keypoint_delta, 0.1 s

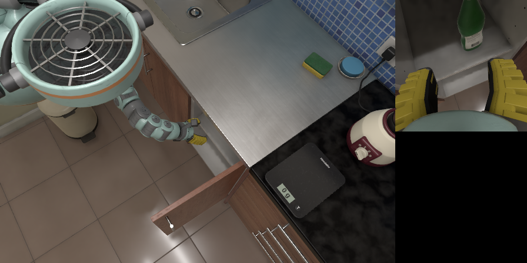R 45 1046 456, 75 61 26, 33 0 -95, 57. Camera 1282, 3 92 40, 100 -4 0

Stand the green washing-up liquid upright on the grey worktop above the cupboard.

R500522500501500496499500504
